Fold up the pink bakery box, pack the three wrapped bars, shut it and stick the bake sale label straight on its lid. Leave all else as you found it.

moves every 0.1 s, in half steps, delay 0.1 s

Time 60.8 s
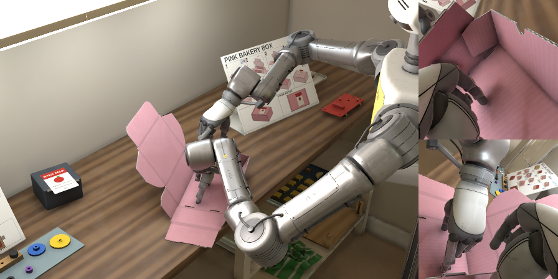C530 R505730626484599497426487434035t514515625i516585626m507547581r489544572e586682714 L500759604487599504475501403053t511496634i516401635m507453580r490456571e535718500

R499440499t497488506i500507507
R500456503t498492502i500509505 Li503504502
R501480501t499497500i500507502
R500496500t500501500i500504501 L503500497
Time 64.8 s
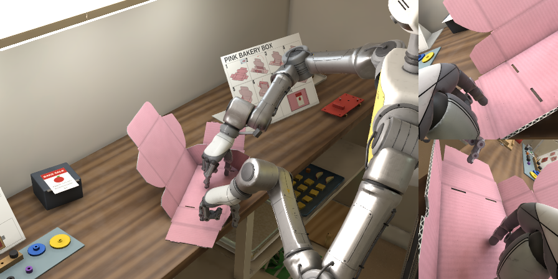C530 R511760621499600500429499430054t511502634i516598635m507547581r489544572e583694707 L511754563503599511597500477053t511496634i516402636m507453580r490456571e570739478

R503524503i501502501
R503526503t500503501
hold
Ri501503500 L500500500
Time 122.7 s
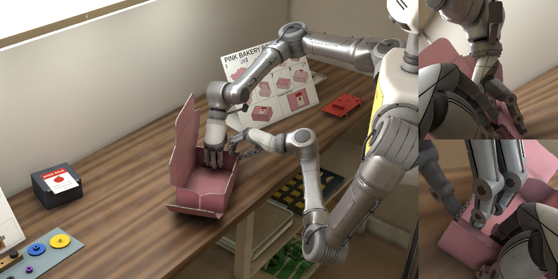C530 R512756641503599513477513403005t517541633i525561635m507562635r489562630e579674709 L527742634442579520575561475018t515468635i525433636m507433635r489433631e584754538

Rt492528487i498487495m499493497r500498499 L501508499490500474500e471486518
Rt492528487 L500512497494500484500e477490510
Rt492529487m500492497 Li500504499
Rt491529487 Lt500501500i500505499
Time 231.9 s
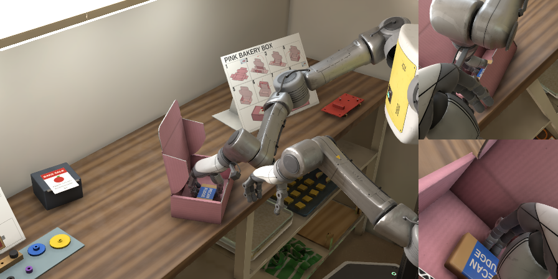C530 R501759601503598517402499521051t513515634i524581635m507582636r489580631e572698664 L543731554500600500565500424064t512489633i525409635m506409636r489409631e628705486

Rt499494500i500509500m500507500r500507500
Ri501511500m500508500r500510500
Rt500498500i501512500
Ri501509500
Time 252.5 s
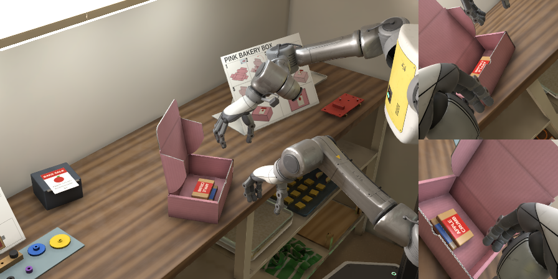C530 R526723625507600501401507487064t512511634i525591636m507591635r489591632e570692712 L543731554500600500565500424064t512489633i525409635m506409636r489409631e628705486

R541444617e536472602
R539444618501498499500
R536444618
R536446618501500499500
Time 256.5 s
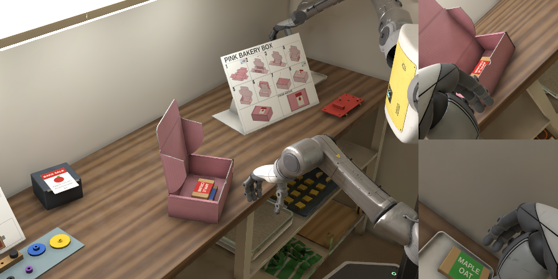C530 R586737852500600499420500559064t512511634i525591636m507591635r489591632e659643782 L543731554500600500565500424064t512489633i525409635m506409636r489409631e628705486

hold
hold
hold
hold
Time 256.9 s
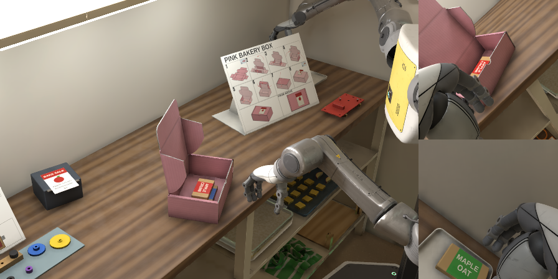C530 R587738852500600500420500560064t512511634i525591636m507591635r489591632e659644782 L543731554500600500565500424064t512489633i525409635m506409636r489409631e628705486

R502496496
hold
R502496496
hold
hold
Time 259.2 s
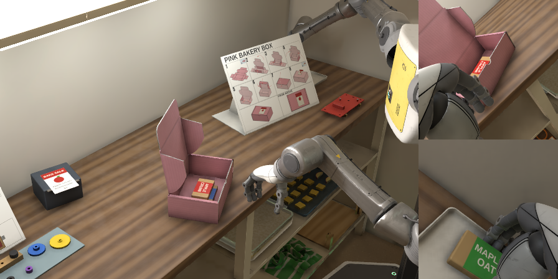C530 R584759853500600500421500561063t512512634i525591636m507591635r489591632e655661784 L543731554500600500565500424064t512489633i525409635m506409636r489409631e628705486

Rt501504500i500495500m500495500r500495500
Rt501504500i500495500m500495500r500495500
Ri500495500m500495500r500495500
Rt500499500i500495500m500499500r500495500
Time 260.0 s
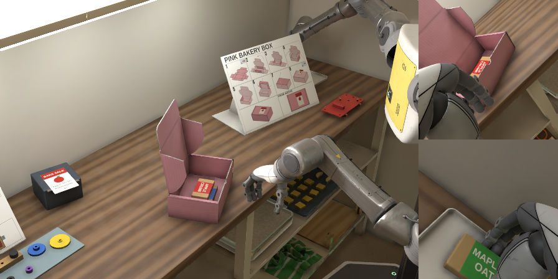C530 R584759853500600500421500561051t513516634i525582636m507584635r489582632e655661784 L543731554500600500565500424064t512489633i525409635m506409636r489409631e628705486

Rt501510499i499496499m500496499
Rt501510499
Rt501510499i499494499m500497500
Rt500509499
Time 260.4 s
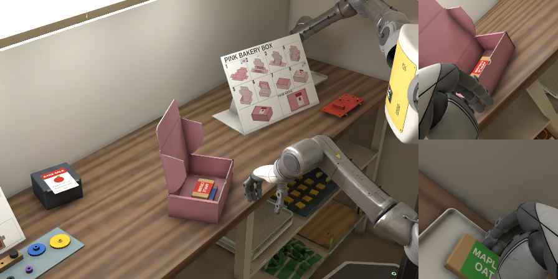C530 R585759853500600500421500561048t513518634i525582636m507582635r489581631e655661784 L543731554500600500565500424064t512489633i525409635m506409636r489409631e628705486

Rt500509499
Rt500509499
R501488499
R501462499t500509499i500494499
R501428499t500509499
R503398497500498500500t500509499
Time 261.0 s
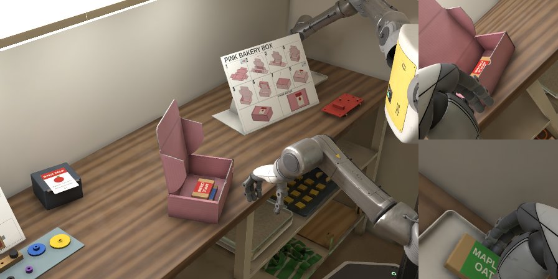C530 R585756853500600499421500561048t513518634i525581636m507582635r489581631e656659784 L543731554500600500565500424064t512489633i525409635m506409636r489409631e628705486

R497384484500496500500t500509499
R480390456t500509499
R465402432t500509499
R462410419t500509499
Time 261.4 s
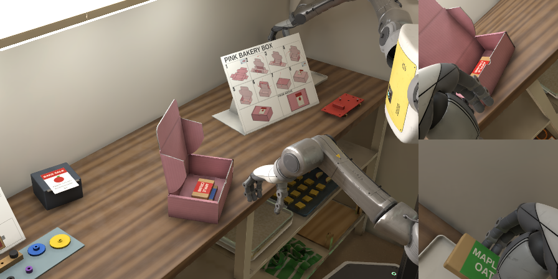C530 R583735849500600500420500560048t513518634i525581635m507582635r489581631e660642781 L544731554500600500565500424064t512489633i525409635m506409636r489409631e628705486

R462412413499498499500t500509499r500499500
R466412409t500509499
R471412408t500509499m500498499
R474412405497496500500t500509499
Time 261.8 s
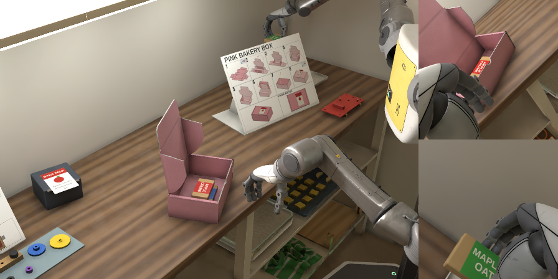C530 R575716832501600500420501560048t513518634i525581635m507582635r489581631e663626776 L543731554500600500565500424064t512489633i525409635m506409636r489409631e628705486

R475414404497492500500t500509499
R478418401497488500500t500509499
R480424397497484500500t500509499
R480428394499478499500t500509499
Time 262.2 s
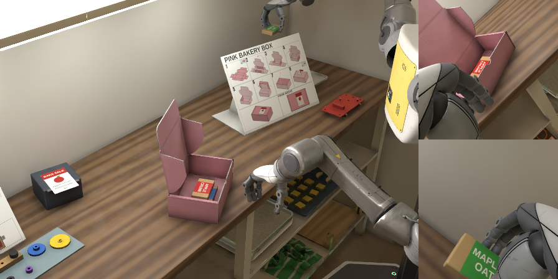C530 R569699812501600500417501556048t513518634i525581635m507582635r489581631e667614770 L543731554500600500565500424064t512489633i525409635m506409636r489409631e627705486

R479432390499474499500t500509499
R479440387496470498500t500509499
R478450383496468498500t500509499
R474460381499468499500t500509499
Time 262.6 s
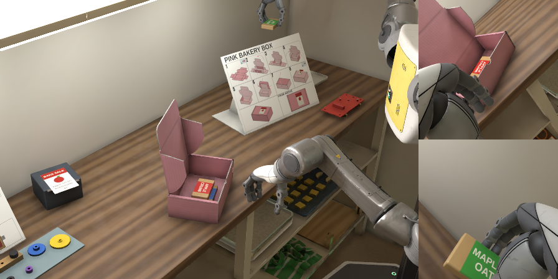C530 R565685789502600500408502540048t513518634i525581635m507582635r489581631e671608765 L543731554500600500565500424064t512489633i525409635m506409636r489409631e627705486

R472468377499468499500t500509499
R474480375497470500500t500509499
R474490375496472498500t500509499
R475500374497476497500t500509499e451570547
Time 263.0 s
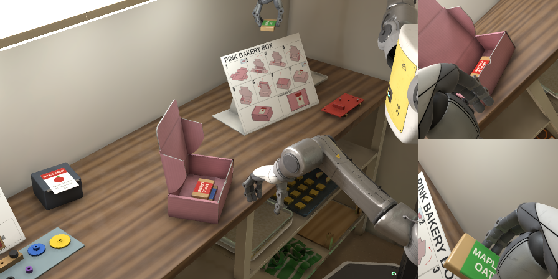C530 R559679764504600500402504519048t513518634i525581635m507582635r489581631e670610767 L543731554500600500565500424064t512489633i525409635m506409636r489409631e627705486

R477508378499480499500t500509499e431624567
R480514389497482500500t500509499e413674573
R481516398496486501500t499510499e397676553
R477520388499486501500t499510499e374642519
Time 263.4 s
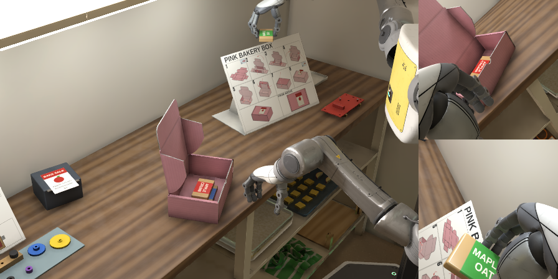C530 R555680739505600500400505504048t513518634i525581635m507582635r489581631e657634779 L543731554500600500565500424064t512489633i525409635m506409636r489409631e628705486

R477526378499486499500t499510499
R477528373500488497500t499509499
R477532376501490499500t499509499
R478536380500490500500t499509499
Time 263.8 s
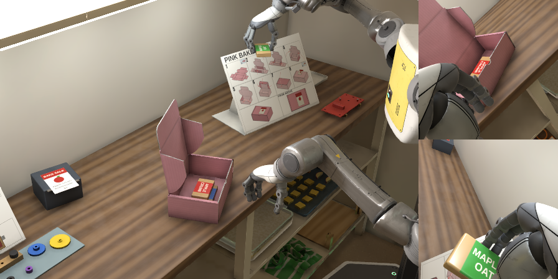C530 R549686715506600500400506495048t513518634i525581635m507582635r489581631e630659779 L543731554500600500565500424064t512489633i525409635m506409636r489409631e628705486

R478538383497492500500t499510499
R478538386497494500500t499510499
R478540386499494499500t499510499
R475544385t499509499
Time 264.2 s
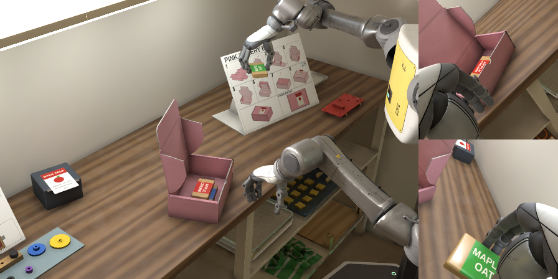C530 R544694689506600500401506489048t513518634i525581635m507582635r489581631e605671767 L543731554500600500565500424064t512489633i525409635m506409636r489409631e628705486

R475546385500496500500t499509499
R473546387t499510499
R473546390t499510499
R472546391t499510499
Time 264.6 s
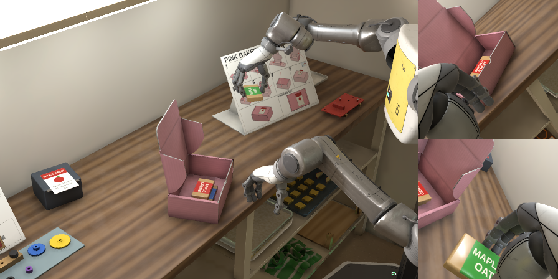C530 R538704665508600501401508487048t513518634i525581635m507582635r489581631e586681748 L543731554500600500565500424064t512489633i525409635m506409636r489409631e628705486

R472548391t499509499
R469550391t499509499
R466552393497500500500t499510499
R463552396t499510499e468520402
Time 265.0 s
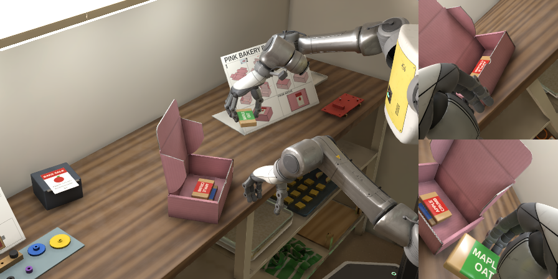C530 R532714641508600502401508487048t513518634i525581635m507582635r489581631e574688727 L543731554500600500565500424064t512489633i525409635m506409636r489409631e628705486

R463552399499502499500t499510499e474516402
R464548406t499510498e481514407
R466544415499502501500t499510498e487514414
R471536432t499509498e492510429
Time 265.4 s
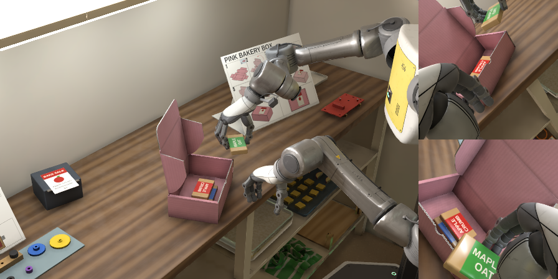C530 R524725618510600502401510487048t513518634i525581635m507582635r489581631e568692705 L543731554500600500565500424064t512489633i525409635m506409636r489409631e628705486

R474528448497502503500t499509499
R484516474t499509499
R493506495t499509499
Rt499510499
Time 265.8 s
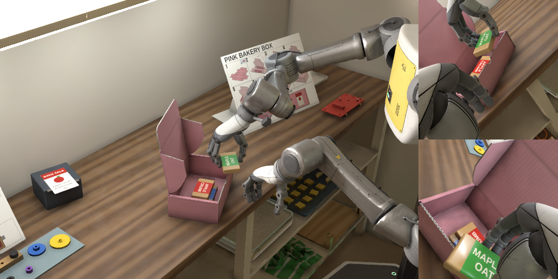C530 R519732605509600502401509488048t513518634i525581635m507582635r489581631e567693693 L543731553500600500565500424064t512489633i525409635m506409636r489409631e628705486

Rt499510499
Rt499510499
Rt499510499
Rt499510499
R503498506t499510499
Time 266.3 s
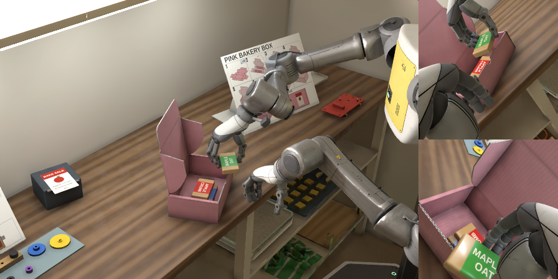C530 R518732606508600501401508488048t513518634i525581635m507582635r489581631e567693693 L543731554500600500565500424064t512489633i525409635m506409636r489409631e628705486

Rt499510499
Rt499510499
Rt499510499
Rt499510499
R489500499501508501500t499510499
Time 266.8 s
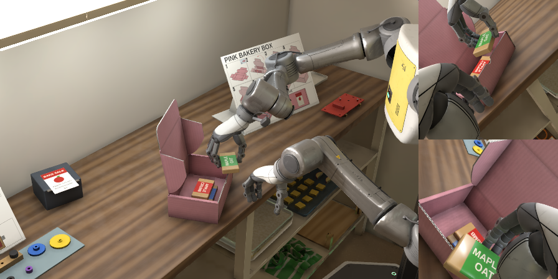C530 R518732606508600501401508488048t513518634i525581635m507582635r489581631e567694694 L543731554500600500565500424064t512489633i525409635m506409636r489409631e628705486

R462504494501522504500t499510499
R441508486500532508500t499510499
R431512484499538511500t499510499
R438524485501536510500t499510498
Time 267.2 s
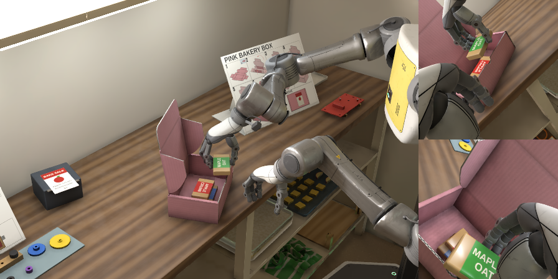C530 R511733605506600500400506502048t513518634i525581635m507582635r489581631e567693687 L543731554500600500565500424064t512489633i525409635m506409636r489409631e628705486

R454544491501528510500t499510498
R471556494501518507500t499510498e511514458
R487556501t499509499
R497544503t498509499
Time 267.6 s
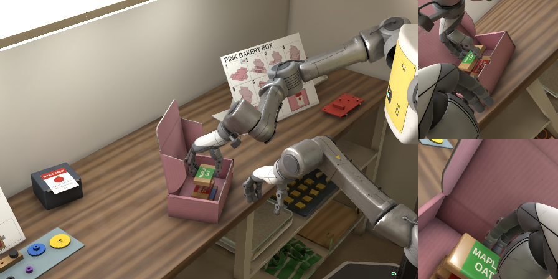C530 R500742602501600500402501522048t513518634i525581635m507582635r489581631e568695675 L543731554500600500565500424064t512489633i525409635m506409636r489409631e628705486

R503534503t498509499
R504524502t499510499
Rt499510499
R504500502499500501500t499510499
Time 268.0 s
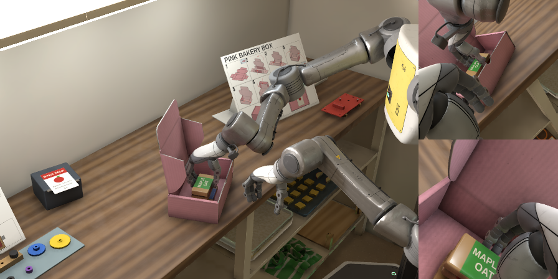C530 R499750602500600500403500523048t513518634i525581635m507582635r489581631e570699674 L543731554500600500565500424064t512489633i525409635m506409636r489409631e628705486

R503496503t499510499
Rt499510499
Rt499510499
Rt499508499i500496500
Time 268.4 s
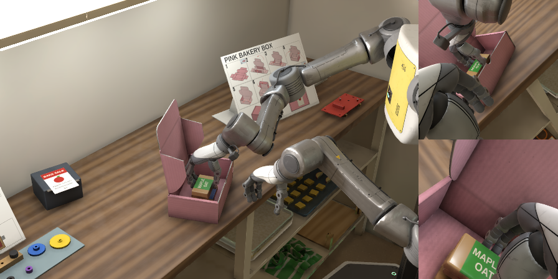C530 R499751602500600500403500523048t513518634i525581635m507582635r489581631e570699674 L543731554500600500565500424064t512489633i525409635m506409636r489409631e628705486

Rt500503500i500498500m500499500r500499500
Rt500499500i500501500m500501500r500501500
hold
Ri500501500m500501500r500502500
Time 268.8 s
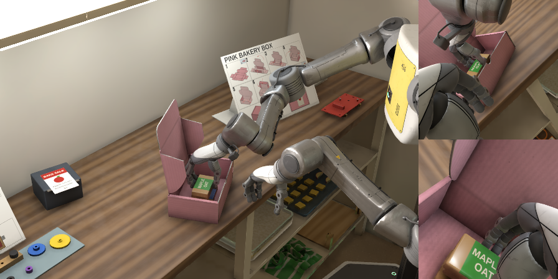C530 R499751602500600500403500523050t513516634i525582636m507582635r489582631e570699674 L543731554500600500565500424064t512489633i525409635m506409636r489409631e628705486

Rt500499500i500501500m500501500
Rt500498500i500503500m500503500r500503500
Rt499494500i500507500m500506500r500507500
Ri500507500m500507500r500508500
Rt500497500
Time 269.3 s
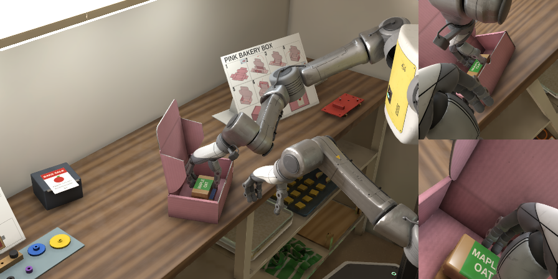C530 R499751602500600500403500523056t513514634i525586636m507586635r489586631e570699674 L543731554500600500565500424064t512489633i525409635m506409636r489409631e628705486

hold
hold
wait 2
R501470501
R504442502
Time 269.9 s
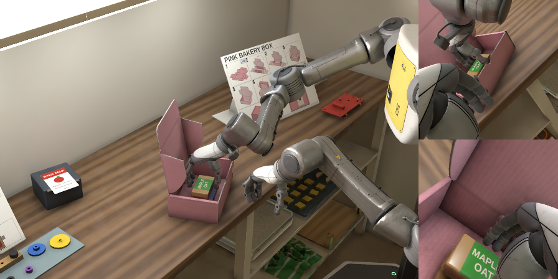C530 R499751602500600500403500523064t512511634i525591636m507591635r489591631e570699674 L543731554500600500565500424064t512489633i525409635m506409636r489409631e628705486

R516422499e486464505
R526418496e486462505
R537424493
R546436491
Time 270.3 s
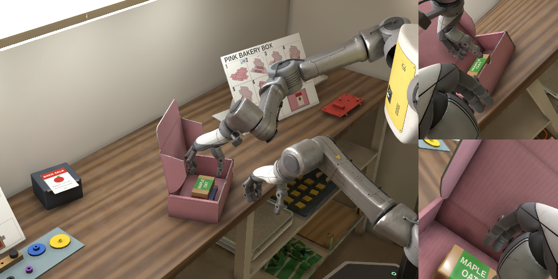C530 R502737601500600500403500523064t512511634i525591636m507591635r489591631e567693676 L543731554500600500565500424064t512489633i525409635m506409636r489409631e628705486

R544450492e490472501
R536462495e487462504
R521476497e490468501
Re496486496
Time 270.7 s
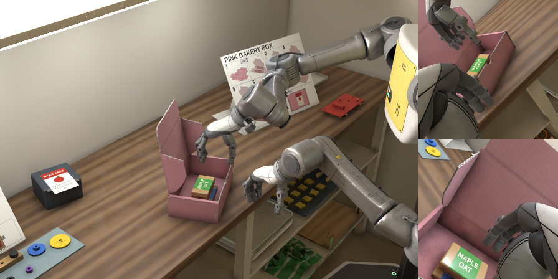C530 R510726599499600500403499523064t512511634i525591636m507591635r489591631e565687678 L543731554500600500565500424064t512489633i525409635m506409636r489409631e628705486

hold
R503498503
hold
hold
B500501499
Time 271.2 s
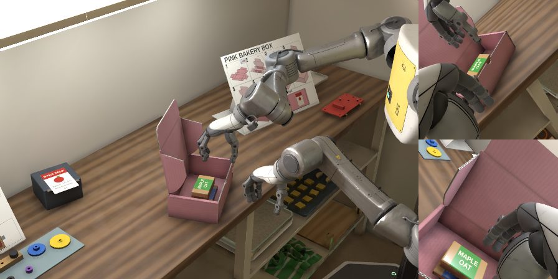C530 R511725599500600500403500523064t512511634i525591636m507591635r489591631e565686678 L543731554500600500565500424064t512489633i525409635m506409636r489409631e628705486

R504498504500498500500 B500502499
B500503499
R504498504 B500503499
R504498504 B501504498
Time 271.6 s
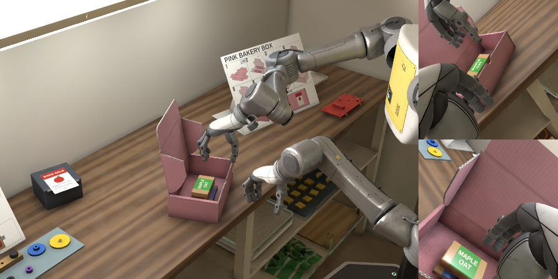C530 R511725599500600500403500522064t512511634i525591636m507591635r489591631e565686678 L543731553500600500564500423064t512489633i525409635m506409636r489409631e627705485

R504498507 B501505497
R504498507500498500500 B500506497
R505498509 B500506497
R508496509 B501507497
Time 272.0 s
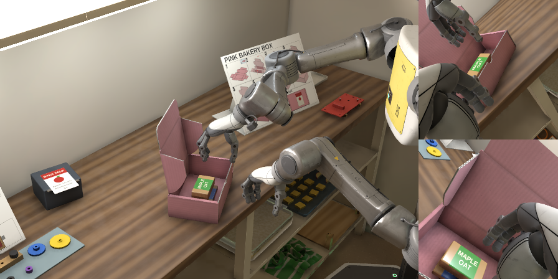C530 R511725599500600500403500523064t512511634i525591636m507591635r489591631e565686678 L542731552500600500564500423064t512489633i525409635m506409636r489409631e626705484

R507498507 B501508496
R505500509500498500500 B501508495
R505498509 B501509495
R507496510500498500500 B501510496
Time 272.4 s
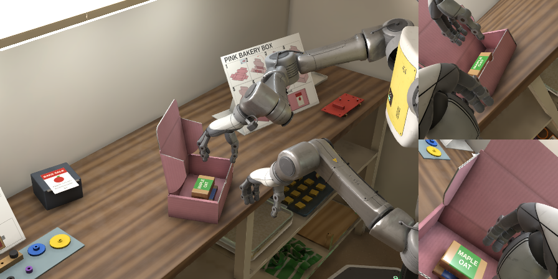C530 R511725599500600500403500523064t512511634i525591636m507591635r489591631e565686678 L541731551500600500563500422064t512489633i525409635m506409636r489409631e624705481

R508498512500498500500 B501510495
R509498510500498500500 B501511494
R508498512500498500500 B501511494
R508498512500498500500 B501512494
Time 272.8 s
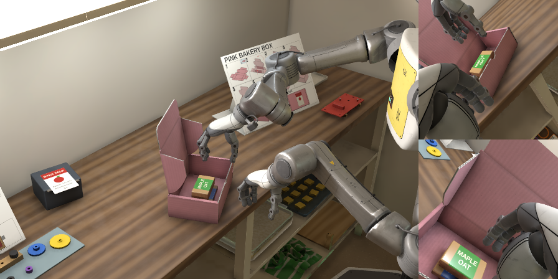C530 R511725600500600500403500523064t512511634i525591636m507591635r489591631e565687678 L539731548500600500562500421064t512489633i525409635m506409636r489409631e621705478

R509498513500498500500 B501513494
R509498513500496500500 B501513493
R509498513 B501513493
R508498515500498500500 B501514493
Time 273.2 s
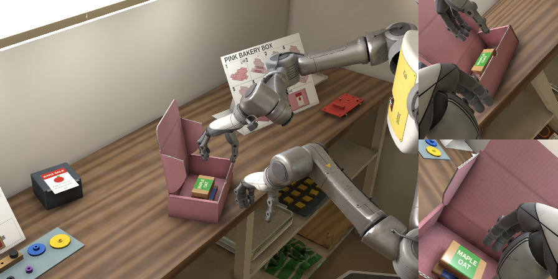C530 R511725600500600500403500523064t512511634i525591636m507591635r489591631e566688678 L537731546500600500560500420064t512489633i525409635m506409636r489409631e617705473

R509498516500498500500 B501515493
R509498513500496500500 B502515492
R509498513500496500500 B502515492
R509498516 B502516492
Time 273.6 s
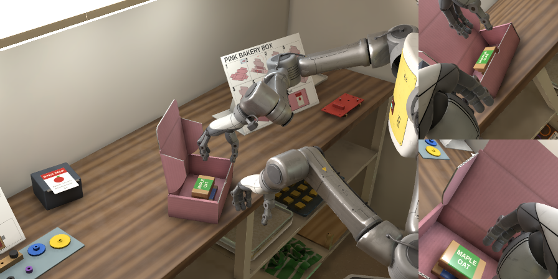C530 R511725600500600500403500523064t512511634i525591636m507591635r489591631e566688678 L534731543500600500558500419064t512489633i525409635m506409636r489409631e613705469

R510498518500498500500 B501517492
R512498516500496500500 B501517492
R511498515500496500500 B501517492
R511498515500496500500 B502517491
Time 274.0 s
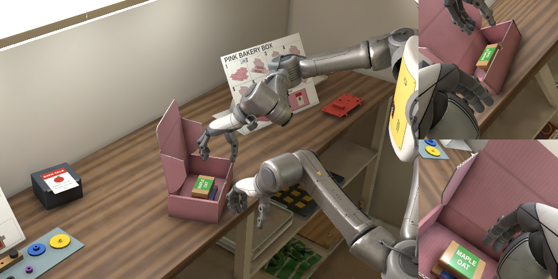C530 R511725600500600500403500523064t512511634i525591636m507591635r489591631e567689677 L531731539500600500557500418064t512489633i525409635m506409636r489409631e608705463

R510498518500496500500 B502517491
R510498518 B502517491
R510498518500496500500 B502517491
R512498516 B502518491
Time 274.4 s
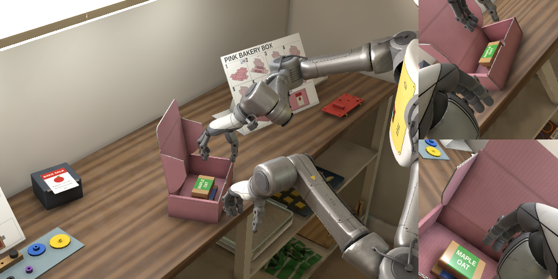C530 R511725600500600500403500523064t512511634i525591636m507591635r489591631e569690677 L528731536500600500554500416064t512489633i525409635m506409636r489409631e603705458

R510498518500496500500 B501518491
R511498515 B501518491
R512498516500496500500 B502518491
R512498519e505496517 B502518491
